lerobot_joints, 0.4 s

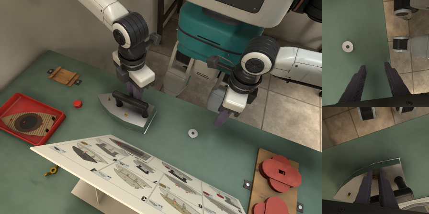R joints 98 34 -105 114 -91 79 -82, 402 -117 53, 4 -2 -100, 32 95 0, 15. L joints 98 44 -105 133 -92 80 6, 310 148 54, 0 0 -100, -99 -13 0, 46. Torso joints 317. Base. Camera 666 118 580, -46 -24 -86, -52 85 4
{"right_j1.pos": 97.8, "right_j2.pos": 33.8, "right_j3.pos": -104.5, "right_j4.pos": 113.9, "right_j5.pos": -90.6, "right_j6.pos": 78.6, "right_j7.pos": -81.8, "right_grip.pos": 12, "left_j1.pos": 97.7, "left_j2.pos": 43.8, "left_j3.pos": -104.6, "left_j4.pos": 133.4, "left_j5.pos": -92.3, "left_j6.pos": 79.6, "left_j7.pos": 6.3, "left_grip.pos": 36, "t1.pos": 316.9, "forward.pos": 0.0, "left.pos": 0.0, "turn_left.pos": 0.0}

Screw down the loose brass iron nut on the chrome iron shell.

{"right_j1.pos": 97.3, "right_j2.pos": 35.4, "right_j3.pos": -104.0, "right_j4.pos": 114.7, "right_j5.pos": -91.1, "right_j6.pos": 78.1, "right_j7.pos": -106.8, "right_grip.pos": 12, "left_j1.pos": 97.7, "left_j2.pos": 43.7, "left_j3.pos": -104.6, "left_j4.pos": 133.4, "left_j5.pos": -92.3, "left_j6.pos": 79.6, "left_j7.pos": 6.3, "left_grip.pos": 36, "t1.pos": 316.9, "forward.pos": 0.0, "left.pos": 0.0, "turn_left.pos": 0.0}
